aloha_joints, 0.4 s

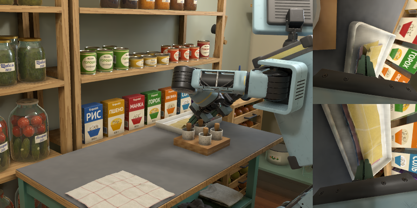R joints 99 30 -92 113 31 -82 -3, 545 -85 36, 64 2 -77, 77 2 64, 2. L joints 118 26 -115 113 -142 73 15, 545 95 35, 65 1 -76, 76 1 65, 2. Torso joints 396. Base. Camera -481 1490 575, 65 -72 -25, -74 -67 3
[2.061, 0.456, -2.002, 1.980, -2.485, 1.274, 0.266, 0.02, 1.729, 0.517, -1.613, 1.968, 0.541, -1.425, -0.054, 0.02, 0.396, 0.000, 0.000, 0.000]

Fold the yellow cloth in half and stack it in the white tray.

[2.065, 0.458, -2.001, 1.979, -2.481, 1.271, 0.261, 0.18, 1.730, 0.519, -1.611, 1.968, 0.534, -1.422, -0.053, 0.18, 0.396, 0.000, 0.000, 0.000]
